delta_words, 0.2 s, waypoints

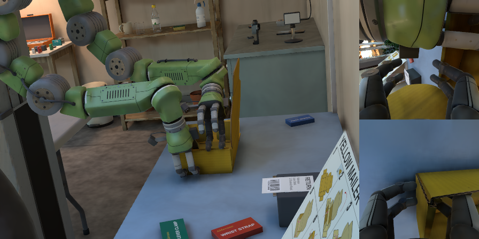R -43 583 1333, 18 97 18, 15 -20 97, 10, tips 18 -11 130, 18 15 129, -18 14 130, -18 -11 130. L 23 481 1295, -11 53 -84, 15 84 52, 62, tips 18 35 144, 18 -43 145, -18 -43 145, -18 33 145. Base. Camera 594, -4 30 95, 99 13 0

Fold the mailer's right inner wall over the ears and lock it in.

R right 1 down 1 tipaway 0 close 1t500500500i500500500m500500500r500502499 L left 2 down 19 away 1 cw 1 tipleft 1 open 13t501514501i500500500m500500500r500526500 B500500500
